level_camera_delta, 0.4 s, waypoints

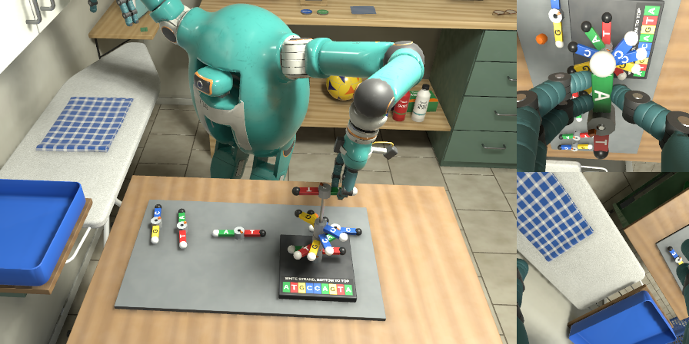R -390 491 1256, 0 100 0, 83 0 -56, 126, tips 0 -75 146, 12 74 147, -12 74 147. L 182 685 767, -13 99 4, -7 3 -100, 12, tips 0 14 145, 12 -15 146, -12 -14 146. Base. Camera 949, 0 64 77, 100 0 0

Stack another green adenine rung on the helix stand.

R500500500 L500559500499500499489t500487494i500511496m500512496 B500500500
